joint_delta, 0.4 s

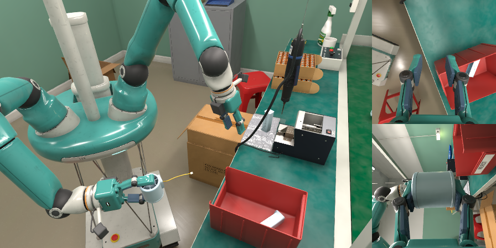R joints -10 65 96 105 68 -73, 543 152 196, 19 98 6, -2 7 -100, 52. L joints 17 14 107 -45 54 -57, 428 442 227, 3 30 -95, 90 40 15, 38. Torso joints 531. Camera 950 140 696, -76 22 -61, 31 95 -5

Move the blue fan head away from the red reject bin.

R578461616443565436491 L670402620571395596513
